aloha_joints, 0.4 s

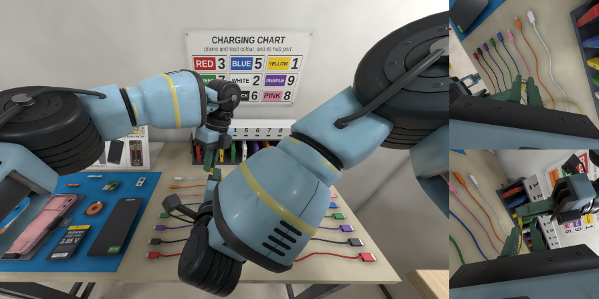R joints 148 -7 -124 123 -143 98 -117, 496 23 118, 97 1 -23, 23 -20 95, 24. L joints 135 3 -104 60 -66 104 -74, 547 45 111, -24 20 -95, 73 -61 -31, 12. Torso joints 362. Base. Head 0 37. Camera 217 0 426, 80 0 -61, 0 -100 0
[2.352, 0.049, -1.813, 1.045, -1.149, 1.810, -1.299, 0.11, 2.590, -0.122, -2.171, 2.144, -2.503, 1.716, -2.050, 0.21, 0.362, 0.000, 0.000, 0.000, 0.000, 0.650]

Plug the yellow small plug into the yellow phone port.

[2.352, 0.037, -1.812, 1.046, -1.146, 1.817, -1.295, 0.00, 2.590, -0.122, -2.171, 2.144, -2.503, 1.716, -2.050, 0.21, 0.362, 0.000, 0.000, 0.000, 0.000, 0.650]
